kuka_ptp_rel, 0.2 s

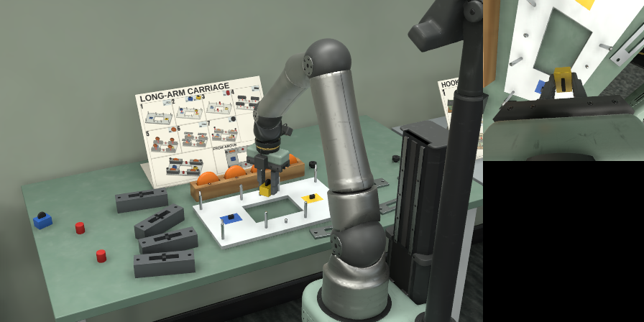R joints 91 19 1 115 0 47 -122, 40 -445 100, 0 0 -100, -53 85 0, 29. Torso joints 465. Base. Camera 704 950 959, -35 -82 -45, -92 40 -3

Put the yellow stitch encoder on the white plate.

PTP_REL {A1 3.04, A2 1.78, A3 -2.96, A4 -1.45, A5 1.65, A6 -0.26, A7 1.66}
GRIP(0.0)
